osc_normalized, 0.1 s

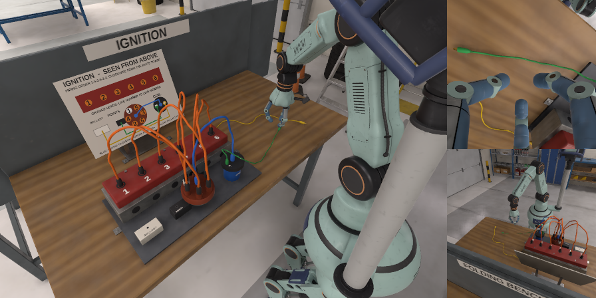R 346 -226 986, 0 3 -100, 17 99 3, 34, tips 0 -25 147, 22 13 147, -22 12 147. Base. Camera 32 579 1621, 43 -58 -69, -80 -60 1

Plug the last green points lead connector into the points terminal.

[0.032, -0.124, -0.064, 0.001, 0.000, 0.110, 0.52, 0.000, 0.000, 0.000, 0.000, 0.000, 0.000, 0.000, 0.000, 0.000, 0.000, 0.000, 0.000]
